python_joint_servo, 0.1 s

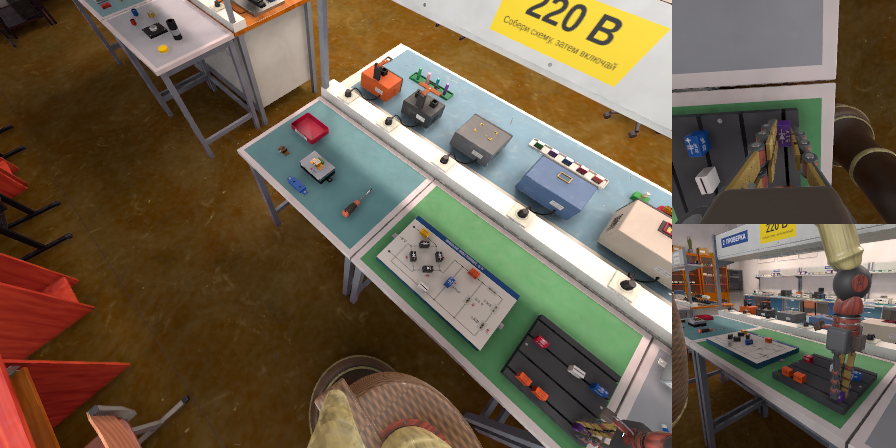R joints 32 39 38 79 1 23 49, 512 -304 49, -1 1 -100, -99 -14 1, 20. Torso joints 383. Base. Camera 15 239 1055, 26 38 -89, 82 -57 0
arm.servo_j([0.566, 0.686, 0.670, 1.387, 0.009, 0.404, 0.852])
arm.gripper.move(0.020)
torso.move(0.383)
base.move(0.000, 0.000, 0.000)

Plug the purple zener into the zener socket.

arm.servo_j([0.566, 0.681, 0.669, 1.390, 0.010, 0.407, 0.852])
arm.gripper.move(0.000)
